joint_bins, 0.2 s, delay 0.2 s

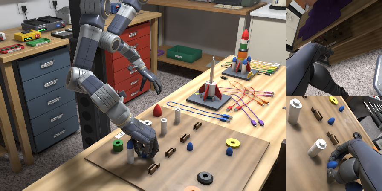R joints 83 36 -45 71 56 -77 -58, 419 -521 825, 0 0 -100, 97 26 0, 14, tips 15 33 124, 24 62 125, 6 62 125, -10 40 61, -21 40 55. L joints 66 -41 18 94 58 -62 -112, 125 254 650, 0 0 -100, -100 0 0, 96, tips 15 12 123, 21 -106 124, 4 -106 125, -13 -107 122, -28 -104 102. Torso joints 607. Base. Camera 724 -1224 1428, -36 82 -45, 92 39 -1

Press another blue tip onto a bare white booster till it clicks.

132 134 125 150 131 114 147 0 128 128 128 128 128 128 128 128 128 128 128 128 128 128 127 128 128 128 128 128 128 128 255 128 128 128 128 128 128 128 128 128 128 128 128 128 128 128 128 128 128 128
